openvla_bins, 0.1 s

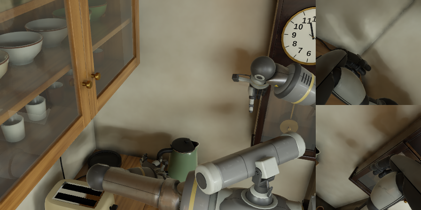R 331 -7 1208, -1 87 49, 27 -47 84, 81, tips 13 -10 103, 18 89 104, 3 90 105, -11 90 102, -24 88 86. L -22 238 1563, 26 -38 89, 97 8 -24, 57, tips 12 -4 104, 18 -74 105, 3 -74 105, -10 -75 102, -23 -76 91. Camera 1177, 1 -87 -49

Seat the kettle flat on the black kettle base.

128 128 128 128 128 128 255 128 128 128 128 128 128 128 128 128 128 128 128 128 128 128 130 135 134 128 128 128 182 128 128 128 128 128 128 128 128 128 128 128 128 128 128 128
